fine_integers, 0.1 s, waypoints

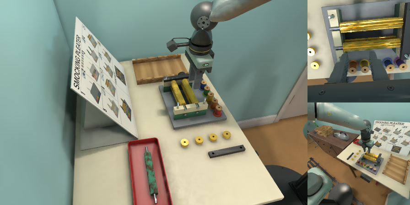R 504 -254 139, 0 0 -100, 0 -100 0, 35. Camera 761 275 612, -15 -69 -71, -98 22 -1
50386,-25403,13904,31381,-42,51,3493

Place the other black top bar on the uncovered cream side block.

47881,-14814,12821,31410,-74,62,3493
